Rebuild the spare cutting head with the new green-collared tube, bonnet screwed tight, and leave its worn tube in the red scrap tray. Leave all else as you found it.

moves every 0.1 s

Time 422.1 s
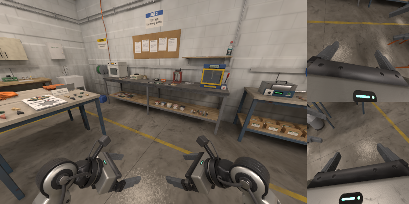C522 R519594316443562553568500573110e567612239 L475594316557563553568500427110e442613239 E500522

B503500499
B502500500
B505500500
B510500500
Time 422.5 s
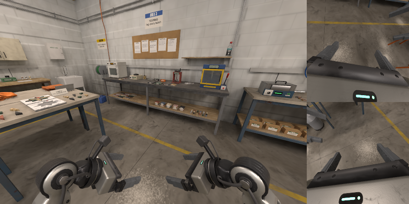C522 R519594316443562553568500573110e567612240 L475594316557563553568500427110e442613239 E500522

B515500501
B520500502
B525500502
B530500502
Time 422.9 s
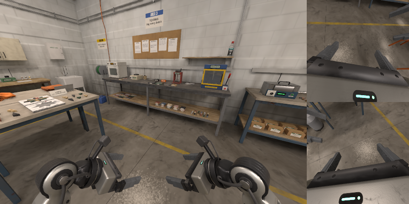C522 R519594316443562553568500573110e567612241 L475594316557563553568500427110e442613240 E500522

B535500502
B539500502
B544500503
B548500503
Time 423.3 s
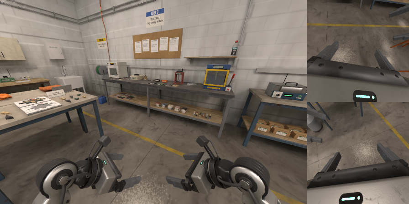C522 R519594316443562553568500573110e567612239 L475594316557563553568500427110e442613239 E500522

B552500504
B555500504
B558500504
B561500504
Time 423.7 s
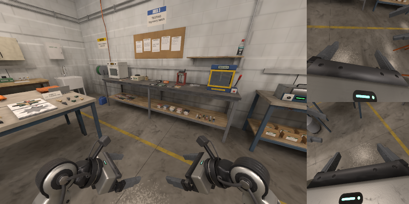C522 R519594316443562553568500573110e567612239 L475594316557563553568500427110e442613239 E500522

B565500504
B568500504
B570501505
B571501505
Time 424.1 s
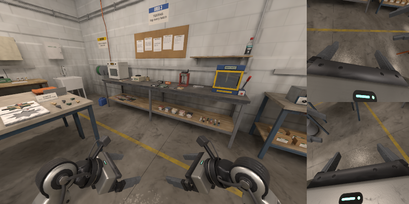C522 R519594316443562553568500573110e567612243 L475594316557563553568500427110e442613242 E500522

R499500500 L499500500 B573500505
B575500505
B576500505
B576501505
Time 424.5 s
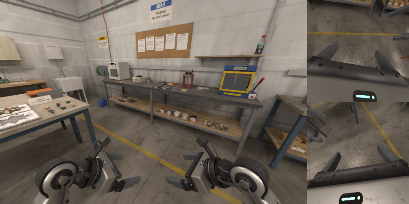C522 R519594316443562553568500573110e567612243 L474594316557563553568500427110e442613243 E500522

B576501505
B576500505
B576500505
B575500505
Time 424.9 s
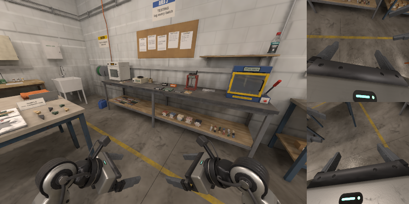C522 R519594316443562553568500573110e567612239 L475594316557563553568500427110e442613239 E500522

B574501505
B572500505
B571500505
B569500505
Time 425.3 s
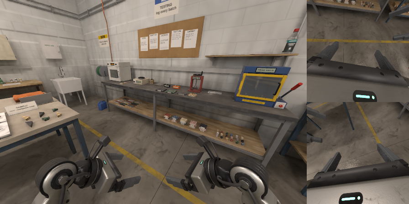C522 R519594316443562553568500573110e567612239 L475594316557563553568500427110e442613239 E500522

B566501504
B563501504
B560500504
B557500504
